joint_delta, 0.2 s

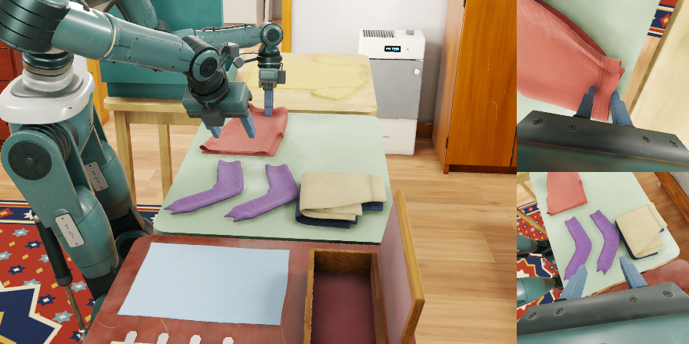R joints 68 84 -98 127 -97 34 -34, 357 -237 934, 28 51 -81, 94 -33 12, 59. L joints 19 14 10 71 18 -96 -21, 454 346 756, -2 -16 -99, 14 98 -16, 28. Torso joints 470. Base. Camera 360 -1423 1414, 3 90 -43, 100 -4 0

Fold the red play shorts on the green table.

R500499500499501501499500 L507498510479521496489495 B500500500
